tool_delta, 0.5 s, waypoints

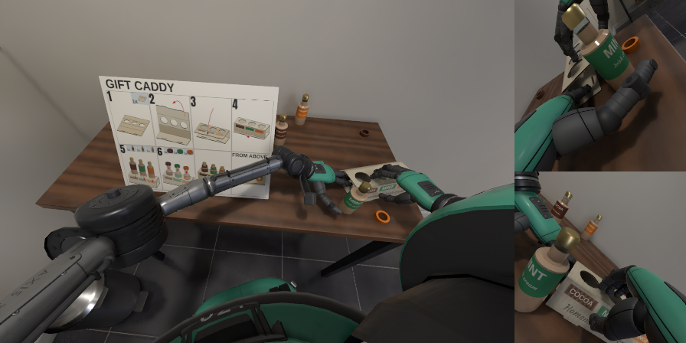R 366 440 268, -9 93 36, -21 -37 90, 42, tips 15 37 124, 21 93 125, 4 94 125, -13 97 122, -28 97 106. L 215 509 309, 15 99 5, -96 16 -24, 86, tips 116 -44 45, 30 -141 100, 5 -149 105, -4 -137 105, -17 -39 55. Base. Camera 487, 3 80 60, 100 -3 0

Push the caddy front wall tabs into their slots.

R498500504501501500489t502512496i500500501m500496500r500500500l501499500 L499504511494502499486t500500499i499500500m494508509r499509507l500500500 B500500500
